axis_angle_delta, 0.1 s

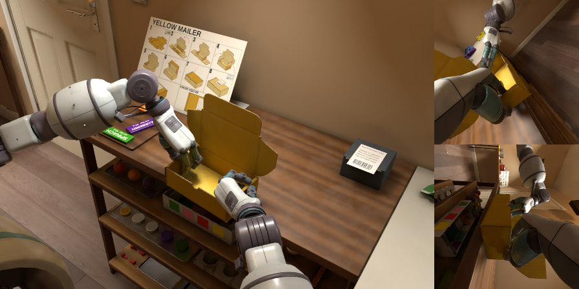R 743 -112 901, 89 12 -44, 1 96 29, 0, tips 17 49 151, 30 70 155, 5 68 155. L 739 105 885, 21 4 -98, 5 100 5, 8, tips 22 -47 151, 30 -75 154, 5 -75 154. Base. Camera 56 -507 1624, 66 47 -59, 59 -81 1

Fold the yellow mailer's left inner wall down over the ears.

right position: 0.1 0.0 -0.7; rotation: -0.58 0.80 -0.16 0.8; gripper: 0.0; thumb: 0.7 2.3 -1.0; index: -0.1 -1.9 -0.7; middle: 0.2 -1.0 -0.5
left position: 0.1 0.0 0.0; rotation: 0.27 0.86 0.44 0.1; gripper: 0.8; thumb: 0.0 0.0 0.0; index: 0.0 0.0 0.0; middle: 0.0 0.0 0.0
